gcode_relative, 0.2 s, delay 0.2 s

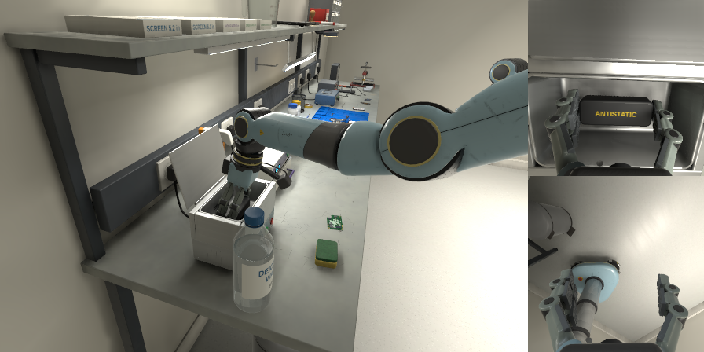R 516 -241 969, 0 0 -100, 0 -100 0, 104. L 591 520 889, 15 15 -98, 71 -71 0, 93. Camera 28 723 1308, 79 -39 -47, -42 -91 4

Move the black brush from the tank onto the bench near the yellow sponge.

T2 G91 G1 X0.6 Y-0.1 Z21.2 A0.0 B0.0 C0.0 S82.5
